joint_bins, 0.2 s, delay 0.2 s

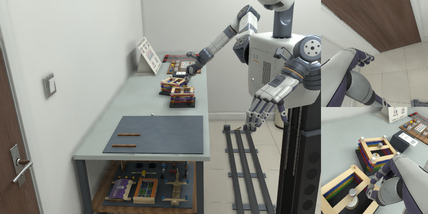R joints 55 131 -104 106 32 -23 129, 164 -752 152, 37 -4 -93, -3 -100 3, 3, tips 15 33 125, 16 59 126, 6 44 72, -10 40 64, -21 39 58. L joints 66 106 -40 133 94 -73 33, 374 388 368, 0 0 -100, -100 0 0, 96, tips 15 12 123, 21 -106 124, 4 -106 125, -13 -107 122, -28 -104 102. Torso joints 747. Base. Camera 898 1110 761, -26 -89 -37, -95 30 -6

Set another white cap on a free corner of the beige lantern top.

137 127 119 123 123 130 126 0 128 128 128 128 128 128 128 128 128 128 128 128 128 128 128 128 128 128 128 128 128 128 255 128 128 128 128 128 128 128 128 128 128 128 128 128 128 128 128 128 128 128
